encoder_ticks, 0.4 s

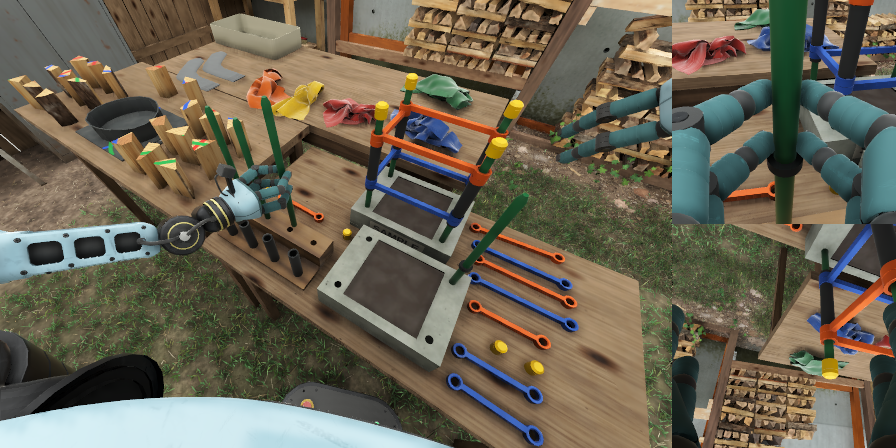R joints 133 69 -102 116 -88 91 135, 479 -297 426, 50 -7 -86, 2 100 -7, 112, tips 19 -66 131, 19 66 131, -19 66 131, -19 -66 131. L joints 78 86 -111 128 -72 -24 -127, 505 214 248, 85 -52 -10, -52 -85 0, 9, tips 19 14 130, 19 -12 130, -19 -12 131, -19 14 131. Torso joints 649. Base. Camera 125 16 631, 59 12 -80, 20 -98 0
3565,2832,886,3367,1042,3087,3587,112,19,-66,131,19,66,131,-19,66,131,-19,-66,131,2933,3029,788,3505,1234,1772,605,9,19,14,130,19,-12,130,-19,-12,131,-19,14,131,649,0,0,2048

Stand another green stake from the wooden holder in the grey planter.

3565,2833,885,3367,1042,3087,3587,112,19,-66,131,19,66,131,-19,66,131,-19,-66,131,2989,2867,782,3489,1379,1784,491,0,19,5,127,19,2,125,-19,1,125,-19,-1,124,649,0,0,2048
